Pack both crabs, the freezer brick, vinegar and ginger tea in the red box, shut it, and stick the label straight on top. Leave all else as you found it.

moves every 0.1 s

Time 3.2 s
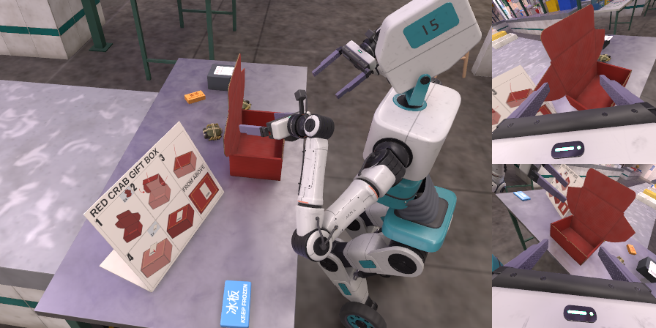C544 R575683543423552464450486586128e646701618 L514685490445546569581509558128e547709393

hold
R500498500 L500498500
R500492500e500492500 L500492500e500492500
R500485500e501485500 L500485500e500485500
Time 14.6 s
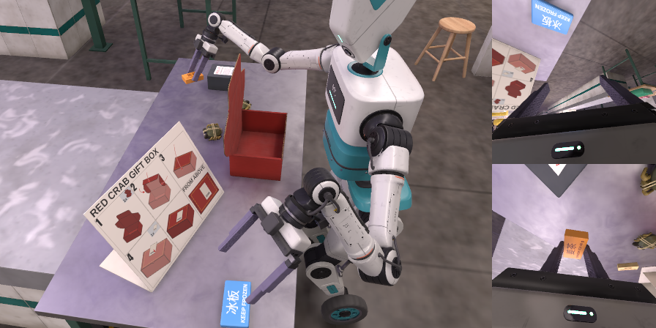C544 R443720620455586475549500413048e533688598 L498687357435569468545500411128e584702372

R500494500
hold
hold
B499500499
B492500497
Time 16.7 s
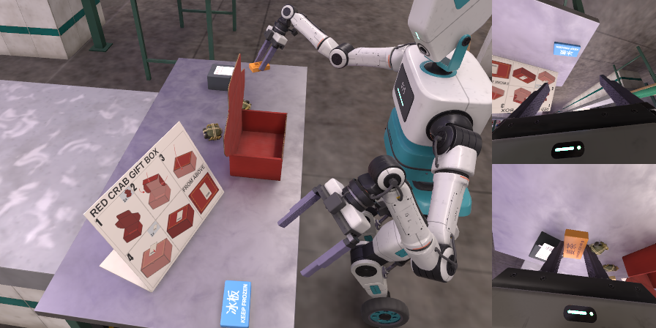C544 R518720642452586482534500406048e603687606 L531687373431569478530500405128e618702375

L500500500
hold
hold
R500499488500502500500 L495505500500496500500e503495496
R500498474500504500500 L490512501501490499500e504489492
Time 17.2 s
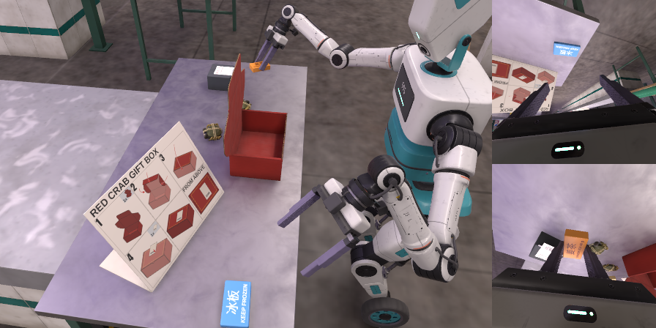C544 R519719640451586483533500406048e604689605 L530688373432569477533500405128e618702374

R499498459500505500500 L485519501502485498500e495488495
R499498448499506500500 L481523501502482499497
R499498443499508499500 L479525502502480499500
R499497443499508499500 L479525502502480498496
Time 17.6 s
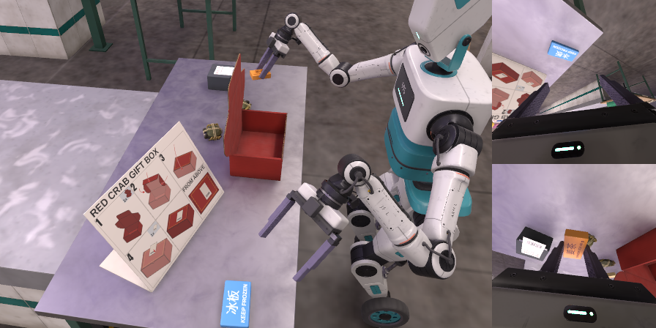C544 R519718619449586489523501403048e604704594 L522698374442572462557502418128e613698374

R499497443499507499500 L479525503502480498500
R499497443499507499500 L479525503502480499500
R499497443500508500500 L480525503502480499500
R500497443500508500500e495512463 L480525504502480499500
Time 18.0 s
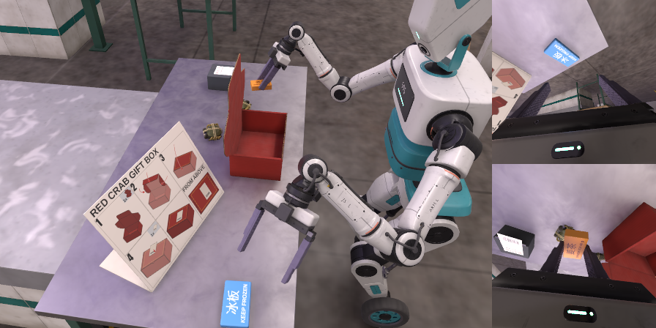C544 R519717595449586495511501401048e603713580 L513709375459575448580502440124e598700385

R500497443499507500500 L480525504502480499500
R499497444499507499500 L480526504502480499497
R499496444500508499500 L481526505502480499500
R499496443500508500500 L481525505502481499496
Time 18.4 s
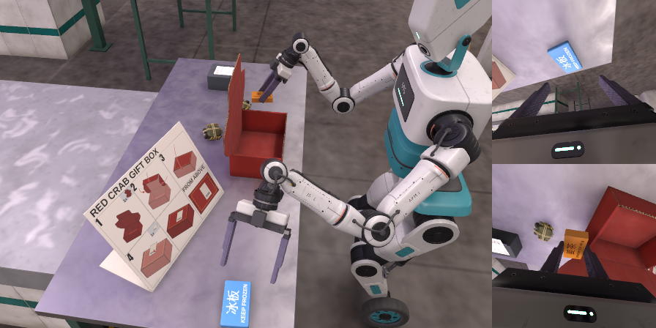C544 R519715570449586501499501400048e601715564 L504720376479577440595501468122e585699400

R500497444499508500500 L484520504502485499500
R500497446499507500500 L488515504502489499500
R500498455500505500500 L493510502501493500500
R500499466500504500500 L496507501500496500500
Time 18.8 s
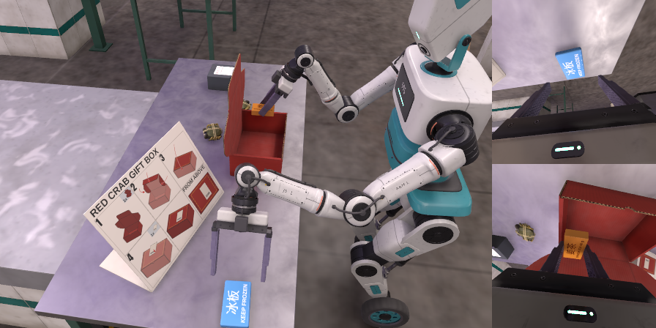C544 R519714547449586507488501401048e600715550 L499727377492579439599500487120e576694410

R500500478499503500500
R500500487
R500500494
hold
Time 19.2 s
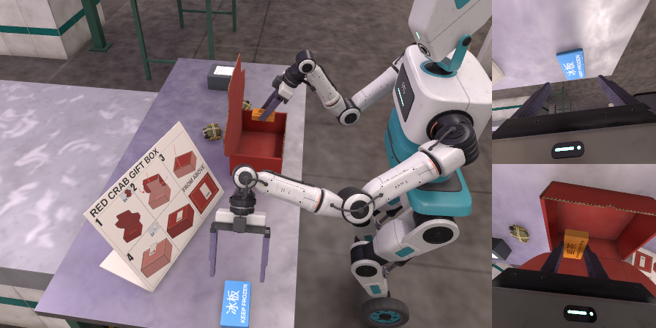C544 R519714540449586508485500401048e600714546 L498728378493578438599500488120e576694411

R500500500500500500500
hold
R500501500
R498509500
R496520501
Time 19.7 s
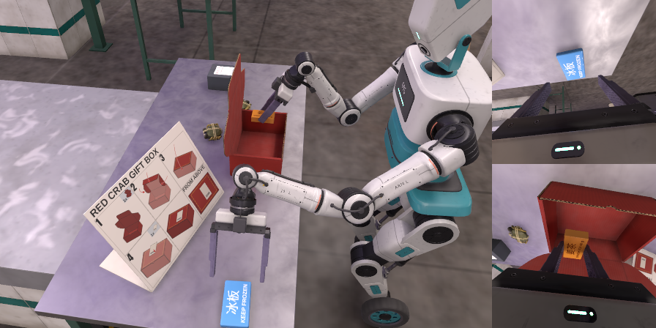C544 R519717540449586508485500401048e601715546 L498728378493579439599500488120e576694411

R493532501
R492540500
R493542500500499500500
R495540501
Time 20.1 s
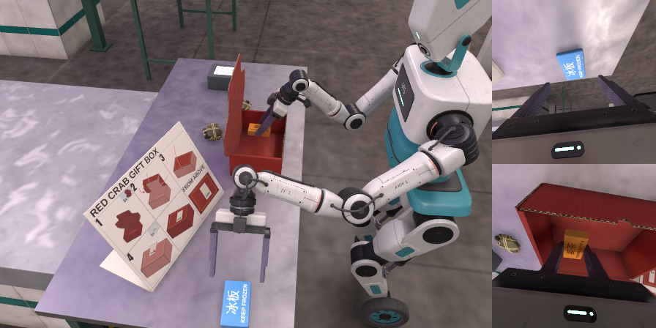C544 R516734540450586507485500401048e607721547 L498728378493579439599500488120e576694411

R497534501
R499527500
R500519500
R500513500500500501514
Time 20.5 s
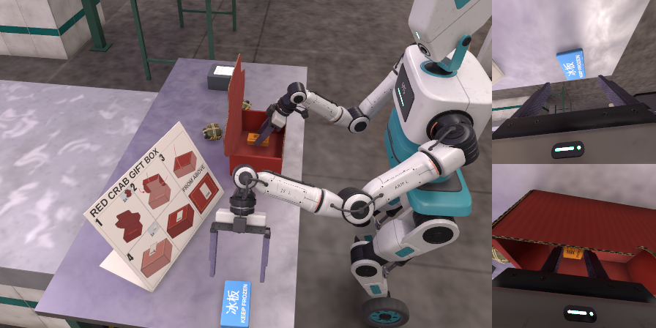C544 R515745540449586507486500401048e612725548 L498728378493579439599500488120e576694411

R500506500
hold
R500500500
hold
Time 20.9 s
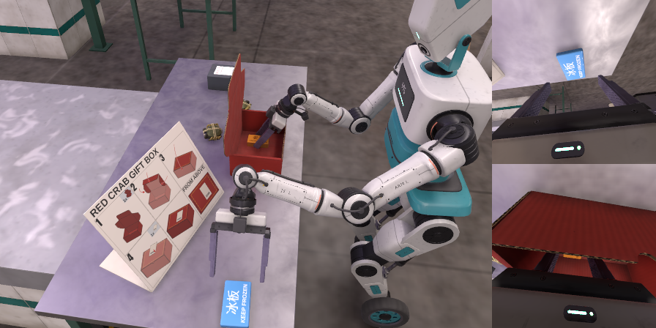C544 R515746540449586507486500401062e613726548 L498728378493579439599500488120e576694411

hold
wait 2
R502488500 L500513495500496500500
R504473499 L500527488500493500500
R505458499 L499535484500494500500
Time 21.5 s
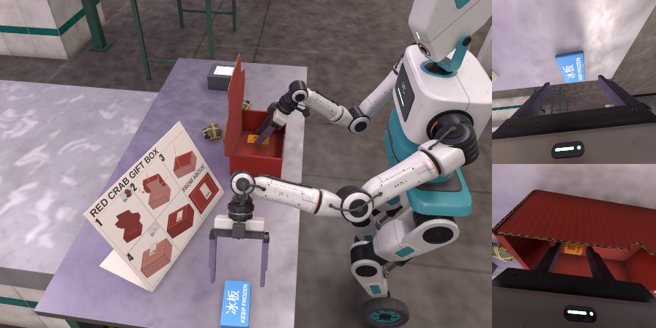C544 R516740540449585507486500401062e612725547 L499734375496579438600500493120e575693413

R507449500500500499503 L499536482500497501469
R509447506500500500500 L499529486
R511452516501501501512 L499520490500500500460
R512470534501503501500 L499509496500501500460
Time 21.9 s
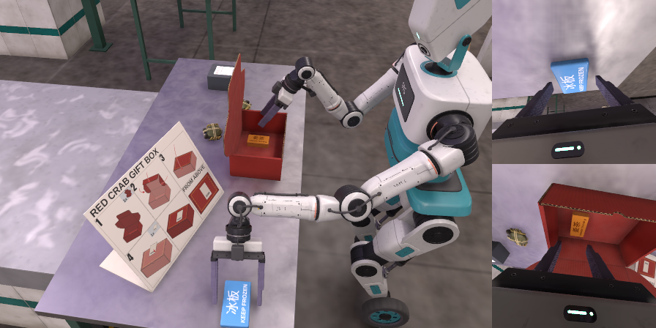C544 R520718543448585508485500401062e604718547 L498746369498579438600500497097e575694414

R512488550501503502522 L499502499500501500460
R512497557501503503500 L500500500500500500460
R511500557501504503511 L500500500500500500490
R509502557501504503500 L500500500500500500490
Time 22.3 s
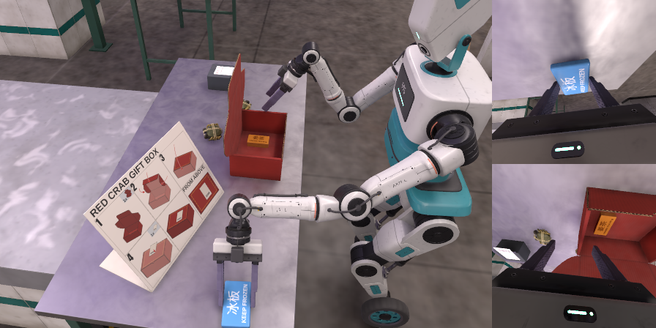C544 R525715567445583511480500402095e606720559 L498747368498579438600500496074e575694414

R505503557501504504512 L500500500500500500490
R497507556501504504500
R487511553502504504510
R473517543502505504500
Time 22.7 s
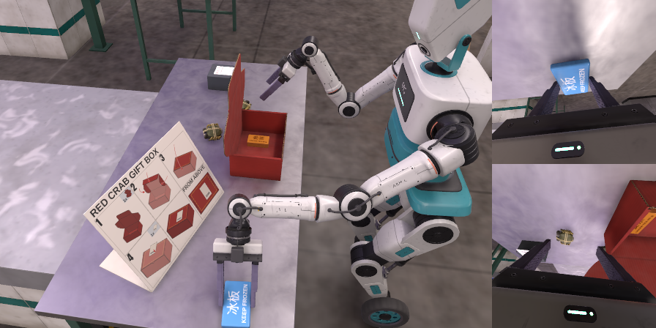C544 R523718591441579515475500403118e610722570 L498747368498579438600500496074e575694414

R463521531501505504505
R463520520501503503500
R471515513501502503500
R481509507
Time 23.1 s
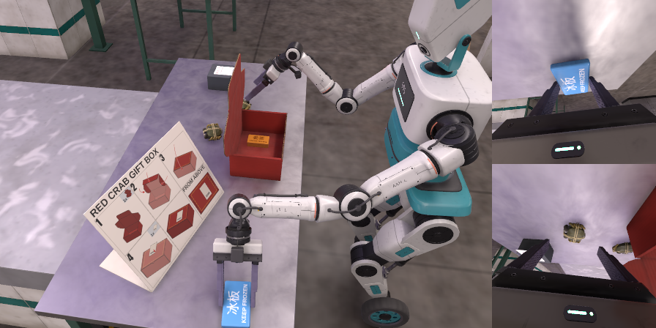C544 R508726601439577519470500405123e608720572 L498747368498579438600500496074e575694414

R489505504501501502500
R494502501
hold
hold
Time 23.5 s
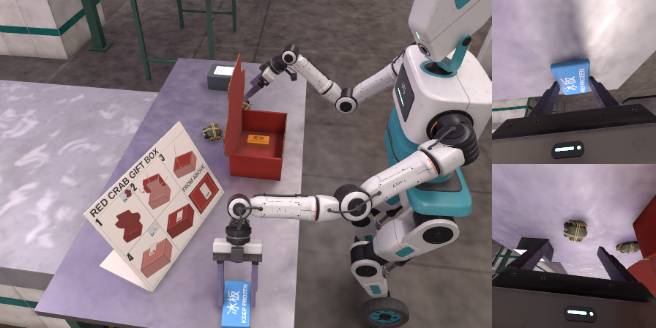C544 R505728602438575520469500405123e607719572 L498747368498579438600500496074e575694414

hold
L500487500
L500473503500501500500
L502466517501506501500
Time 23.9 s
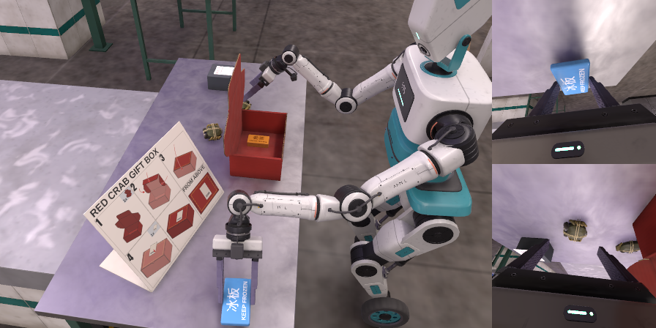C544 R505728602437575520469500405123e607720572 L498741369497579438600500495074e575693413

L505467533500512500500e512515487
L508475547499516499500
L509484555500518499500
L509489560500520499500
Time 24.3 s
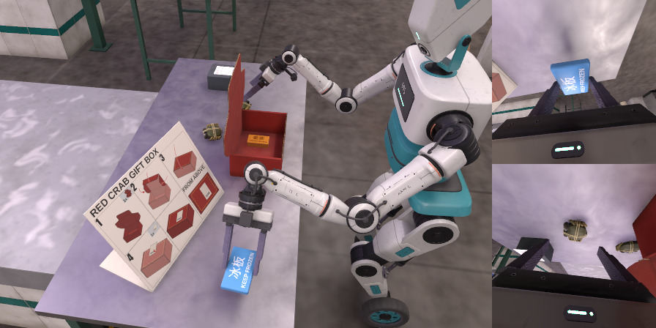C544 R505728602437575520469500405123e607720572 L501730388483579441596500472074e581702409

L509489560500521499500
L509489558500520500500e504510506
L508489555500518500500e501502502
L508489556500519500500e494485490
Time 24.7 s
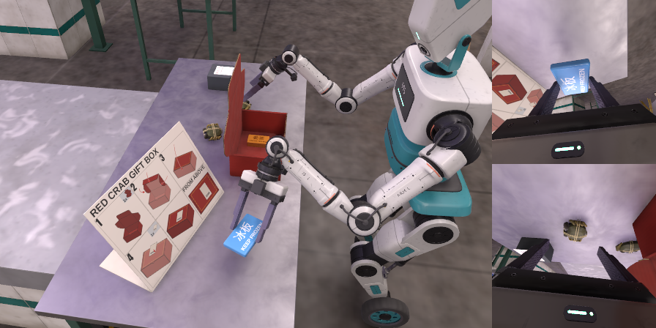C544 R505728602437575520469500405123e607720572 L504725413465578448583500445074e583706411

L509488559501520499500e490476487
L510489560501520499500e489479496
L510489562501521499500e489486507
L510489563501521499500e489491515
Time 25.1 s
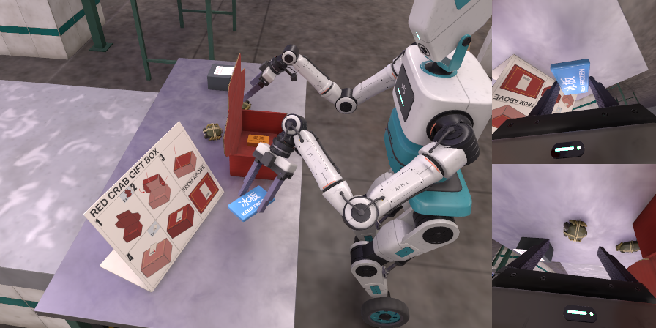C544 R505728602437575520469500405123e607720572 L508720439452578461563500422074e579698409

L510488564500521500500e490495521
L509489563500521500500e491497524
L509490563500521500500e491497525
L508492564501521500500
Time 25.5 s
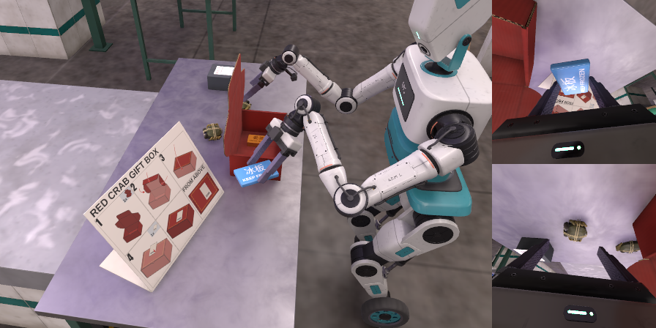C544 R505728602437575520469500405123e607720572 L512715467442579478535499406074e574696419

L508494564501521500500
L507496564500521500500
L506498564500521500500
L505498556501519500500e496494523
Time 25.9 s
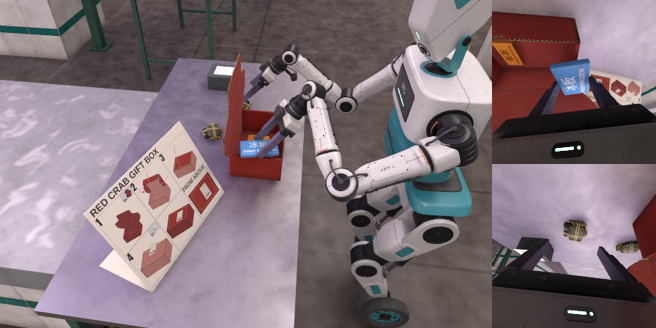C544 R505728602437575520469500405123e607720572 L514714496439579497504499400074e571695433

L504499544501515500500
L503499530501510500500
L502500518500506500500
L501500508500503501500
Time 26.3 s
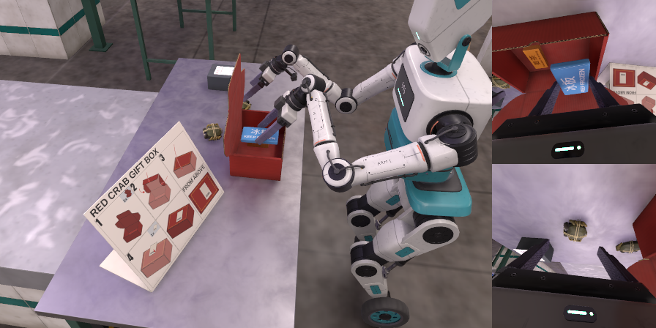C544 R505728602437575520469500405123e607720572 L516714510439579508487500401074e571693439

hold
L500500500
hold
hold
L500499500
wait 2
